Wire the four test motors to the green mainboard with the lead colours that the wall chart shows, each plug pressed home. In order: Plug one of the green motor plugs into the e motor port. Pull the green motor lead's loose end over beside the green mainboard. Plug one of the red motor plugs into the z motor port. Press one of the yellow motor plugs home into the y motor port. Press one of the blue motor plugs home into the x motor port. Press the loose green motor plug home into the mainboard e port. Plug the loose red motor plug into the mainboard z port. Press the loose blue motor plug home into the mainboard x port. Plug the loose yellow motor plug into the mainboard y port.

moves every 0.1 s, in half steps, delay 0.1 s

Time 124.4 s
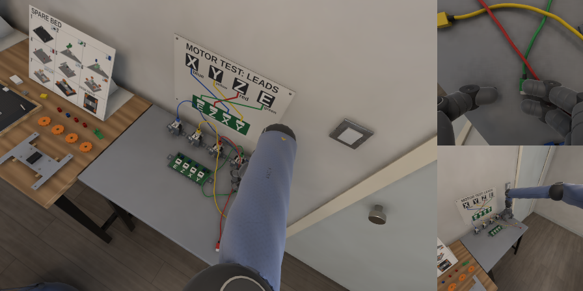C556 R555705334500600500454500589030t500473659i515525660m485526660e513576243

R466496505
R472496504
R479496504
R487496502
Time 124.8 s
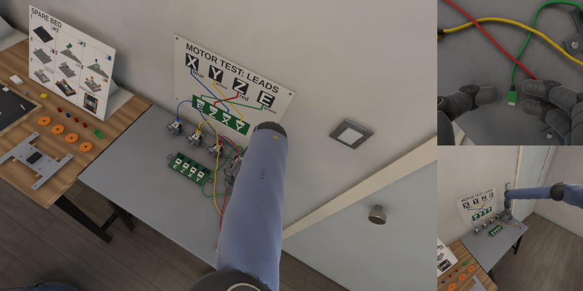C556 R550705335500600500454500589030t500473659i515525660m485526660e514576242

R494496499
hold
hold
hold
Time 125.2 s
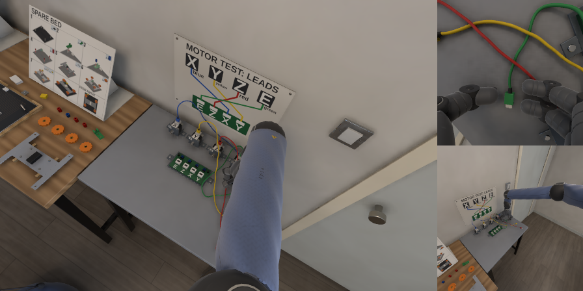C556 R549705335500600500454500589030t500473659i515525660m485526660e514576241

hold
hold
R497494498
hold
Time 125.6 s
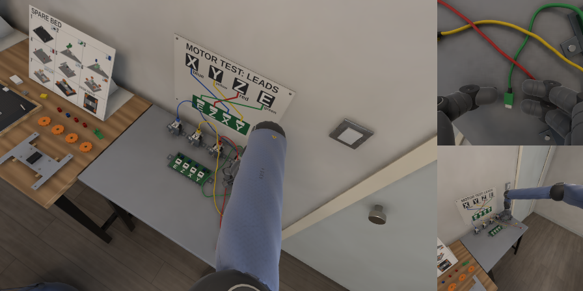C556 R549705335500600500454500589030t500473659i515525660m485526660e514576241

hold
hold
hold
hold
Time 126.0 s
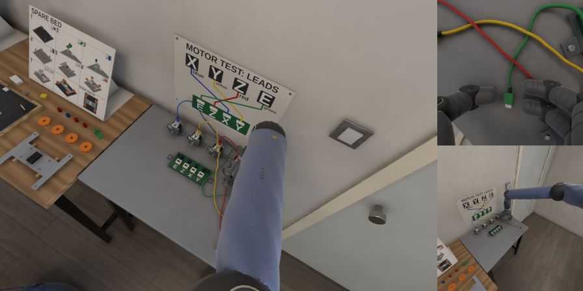C556 R549705335500600500454500589030t500473659i515525660m485526660e514576241

hold
hold
hold
R495498497500502500500t500501500
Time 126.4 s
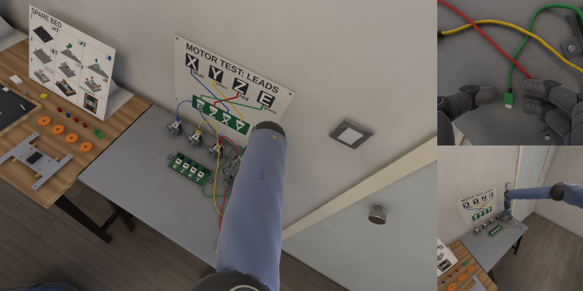C556 R549705335500600500454500589030t500473659i515525660m485526660e514576241

R493500496500504500500t500505498i500497499m500496499
R495508497500504500500t500504500i500497500m500497500
R497516498t500504499i500497499m500496499
R497516498t500509496i500492497m500492497
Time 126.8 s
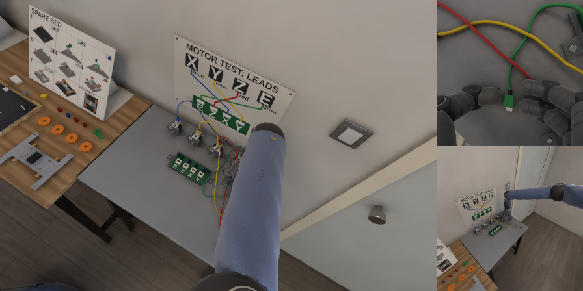C556 R549707335500600500456500590024t500476658i515523659m485523660e514577241

R497508498t500499500i500499500m500499500
Rt500503499i500496500m500496499
R498502496t500496503i500503503m500503503
Ri500503503m500504503
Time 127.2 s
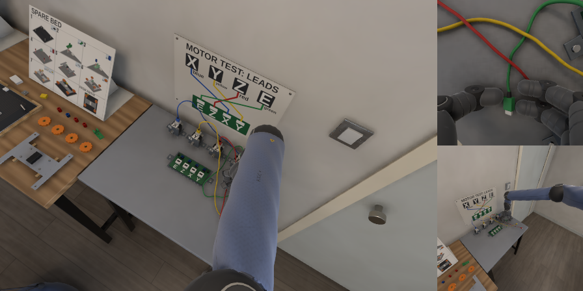C556 R549708335500600500456500590016t500480657i515519658m485518658e513578242

Ri500504504m500505503
Rt500497501m500505502
Rt500498501i500504503m500505502
hold
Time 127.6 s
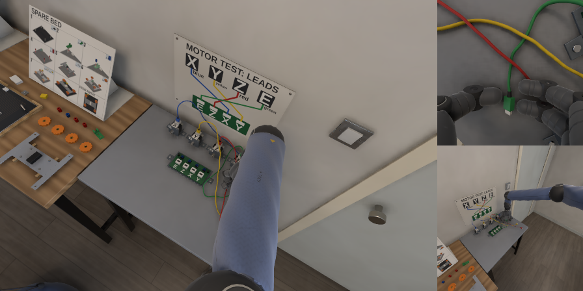C556 R549708335500600500456500590021t500477658i515520659m485521659e513578242

Rt500498502
Ri500504503m500504503
hold
Ri500505503
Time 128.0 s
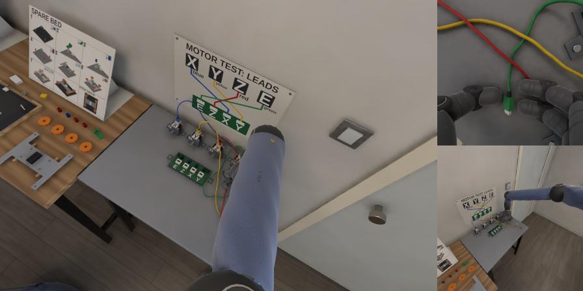C556 R549708335500600500456500590022t500477659i515521660m485522660e513578242

hold
hold
R495502497
R491498495i500505503
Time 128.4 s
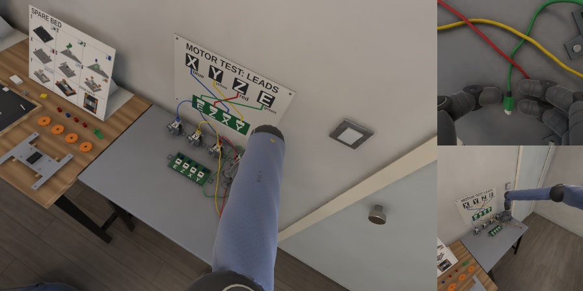C556 R549708335500600500456500590023t500477659i515521660m485522660e513578241

R491498495
Rt500502500i500501502m500500501
R493498496t500506499i500495500m500494500
Ri500494499m500494499
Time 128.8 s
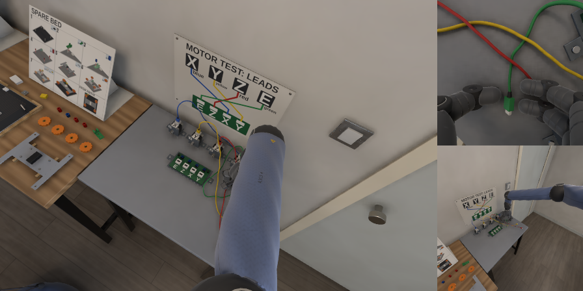C556 R549707335500600500456500590021t500478659i515521661m485522661e514578240

R496498495t500504499i500493499m500494499
R498496496t500503499i500494499m500494499
Rt500503500i500495500m500494500
Rt500503500i500495500m500495500
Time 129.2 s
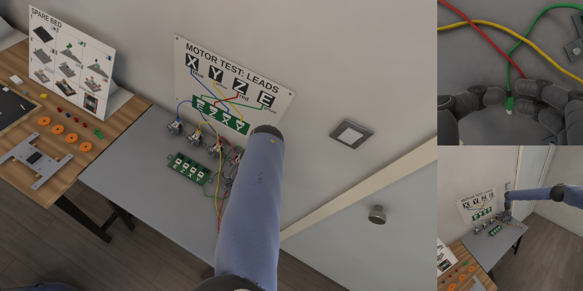C556 R548708334500600500456500590010t500483658i515515660m485515660e514578240

Rt500503500i500495500m500495500
Rt500498500i500495500m500500499
Ri500495500
Ri500495500
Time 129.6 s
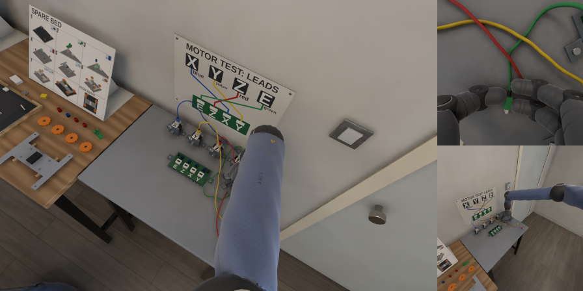C556 R548707334500600500456500590005t500483659i515509660m485512660e514577240

R497498498i500495500
Rt500502499i500500499
Rt500504499i500499499m500498500
Rt500506498i500498499m500496499
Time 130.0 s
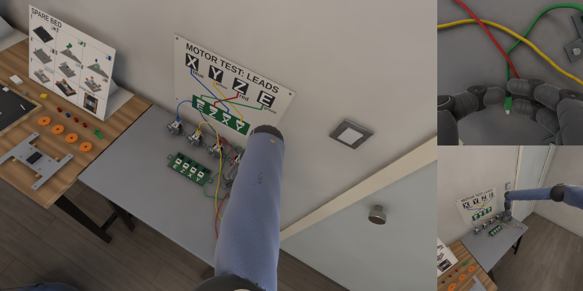C556 R548708334500600500456500590004t500483658i515506659m485513660e514578240

Rt500506498i500497499
Rm500496498
Rt500505498i500496498
Rm500495498
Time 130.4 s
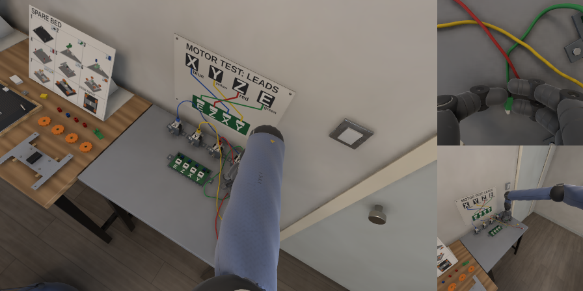C556 R548708334500600500456500590001t500485658i515506660m485512660e514578240

hold
hold
hold
hold
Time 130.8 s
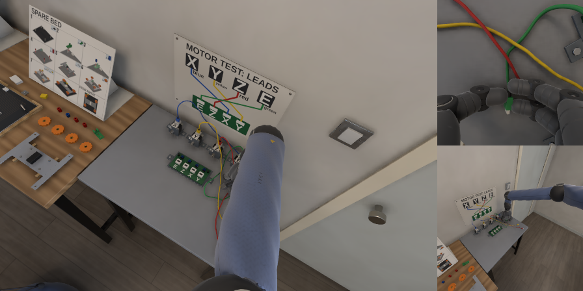C556 R548708334500600500456500590001t500485658i515506660m485512660e514578240

hold
hold
hold
hold
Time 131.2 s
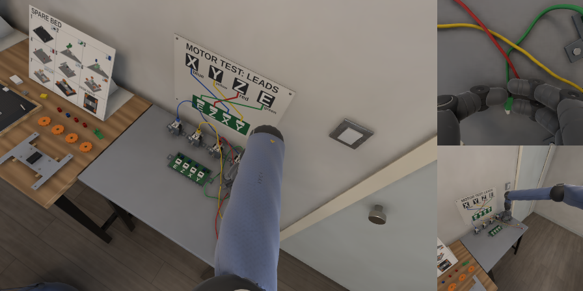C556 R548708334500600500456500590001t500485658i515506660m485512660e514578240

hold
Rt500501499i500501499m500499499
Rt500496500i500510500m500505500
Rt500493500i500515500m500509500
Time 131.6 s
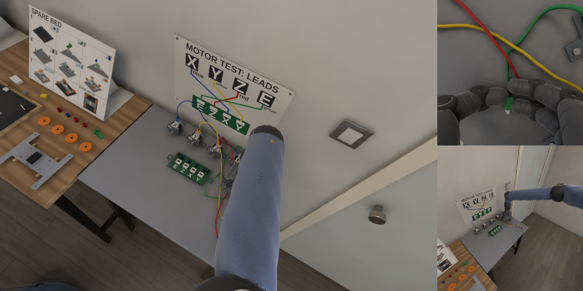C556 R548708334500600500456500590002t500485658i515507659m485512660e514578240

R497496501t500493500i500514501m500509500
Ri500511501m500505500
Ri500507501
Ri500505501
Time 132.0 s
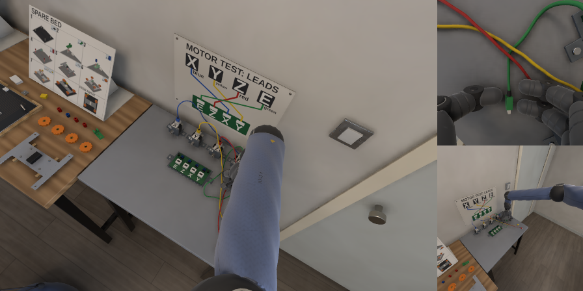C556 R549708334500600500456500590021t500478658i515522660m485521660e514578240

R497496498
R494496494i500501501
R494496491
R495496492i500499500
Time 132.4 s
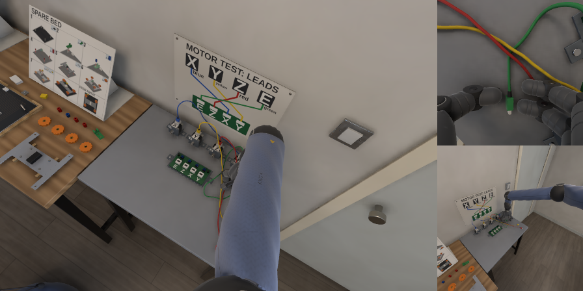C556 R548708334500600500456500590023t500477658i515525660m485521660e514578240

Ri500498500
Ri500497500
hold
Ri500497499
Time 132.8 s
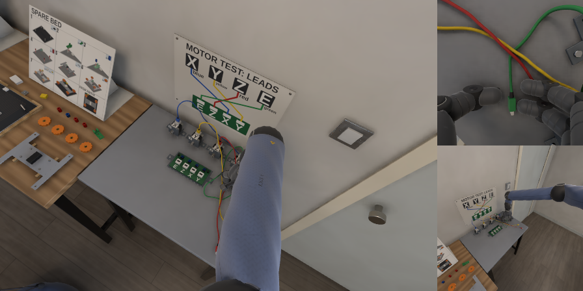C556 R548708333500600500456500590022t500477658i515523661m485521660e514577239

hold
R494498499
Ri500499500
hold
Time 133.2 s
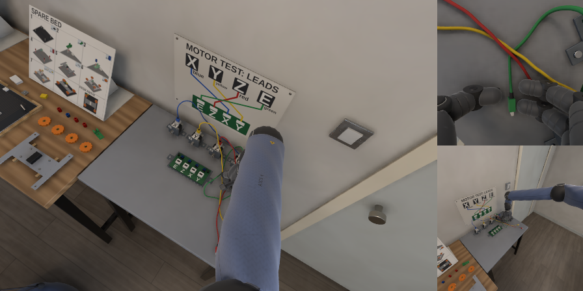C556 R548708333500600500456500590021t500477658i515521660m485521660e514578239

R496496500t500504500i500496500m500496500
Rt500505500m500495500
Ri500496500m500495500
Rt500503500i500496500m500495500
